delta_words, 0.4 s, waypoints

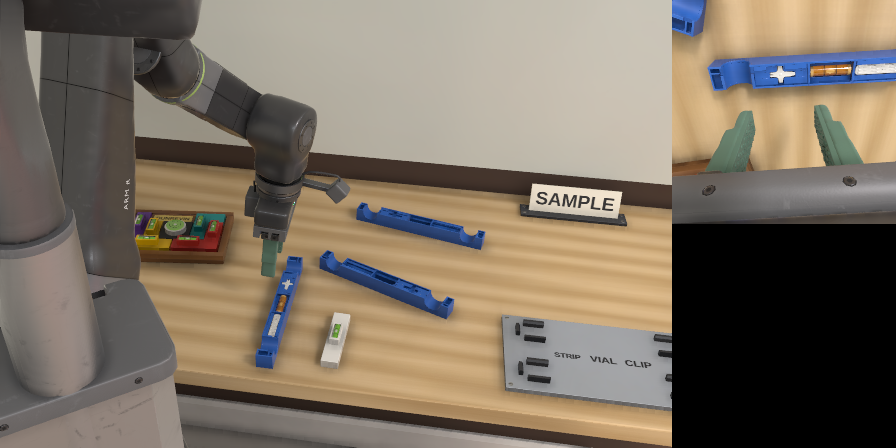R -84 688 894, -10 99 2, -12 0 -99, 50. Camera 760, 1 57 82, 100 -2 0

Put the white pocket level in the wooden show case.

R right 104 down 14 near 111 cw 4 tipleft 4
